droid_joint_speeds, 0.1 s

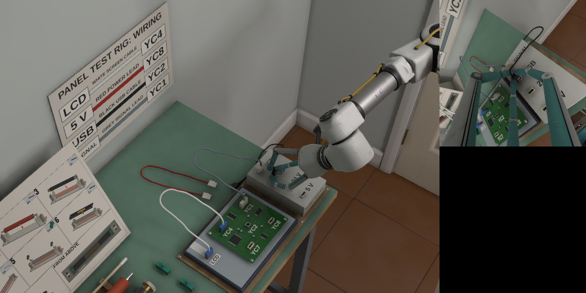R joints 77 61 -89 133 -144 81 80, 515 -212 80, 65 -9 -75, -76 2 -65, 11, tips 0 -9 200, 10 4 199, -13 9 200. Torso joints 390. Base. Camera 172 761 1437, 29 -56 -78, -89 -46 0

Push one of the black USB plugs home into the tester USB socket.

[0.00, 0.00, 0.00, 0.00, 0.00, 0.00, 0.00, 1.00, 0.000, 0.000, 0.000, 0.049, 0.038, 0.023, -0.027, -0.067, 0.004, 0.000, 0.000, 0.000, 0.00]
